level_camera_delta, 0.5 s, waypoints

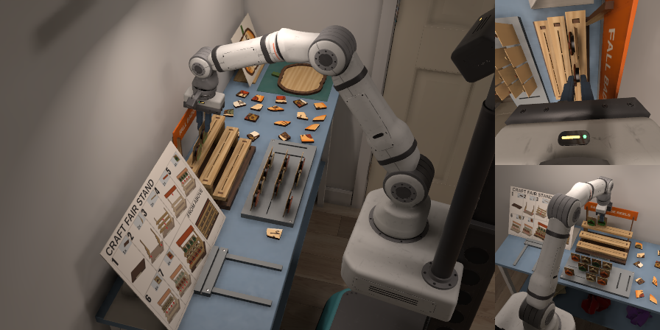R -138 1019 1365, -7 100 3, -96 -8 27, 12. Camera 2010, 0 65 76, 100 1 0

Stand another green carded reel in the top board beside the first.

R499504500500500500488
